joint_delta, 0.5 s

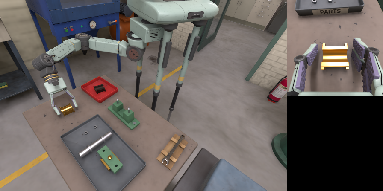R joints 45 91 -83 97 -53 67 -53, 723 208 30, -12 71 -69, 99 17 0, 72. Torso joints 609. Base. Camera 688 808 620, -42 -60 -69, -86 50 8

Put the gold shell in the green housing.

R500500500500500500500470 B500500500
